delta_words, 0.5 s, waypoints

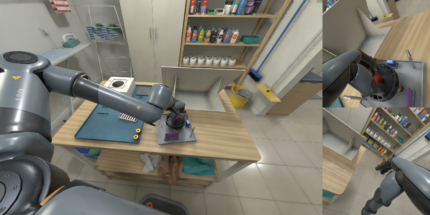R 488 139 133, 0 100 1, 25 -1 97, 96, tips 17 -13 122, 29 106 123, 6 107 125, -18 107 121. L 75 424 348, 0 100 -1, -63 -1 -77, 31, tips 17 -23 124, 26 -70 124, 6 -70 124, -13 -40 66. Base. Head 15 45. Camera 512, 0 71 70, 100 0 0

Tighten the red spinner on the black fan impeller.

R right 1 down 1t500500500i500500500m500500500r500500500 L right 1 down 1 away 4 ccw 61 close 7t500495500i500504500m500505500r500500499 B500500500
